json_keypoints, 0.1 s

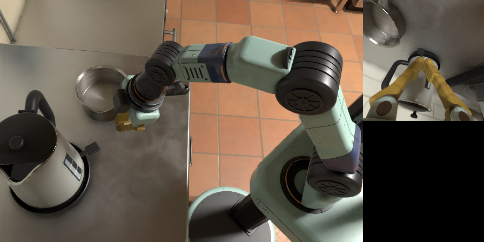R 252 -344 170, 24 -25 -94, 44 89 -12, 0. Camera 417 -75 776, -38 -28 -88, -73 68 9
{"arm": {"points": [223.2, -313.7, 282.9, 248.1, -352.5, 171.7, 256.9, -334.7, 169.3]}}

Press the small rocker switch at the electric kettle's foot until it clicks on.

{"arm": {"points": [246.3, -330.3, 238.0, 276.6, -373.9, 130.0, 287.5, -357.3, 128.2]}}
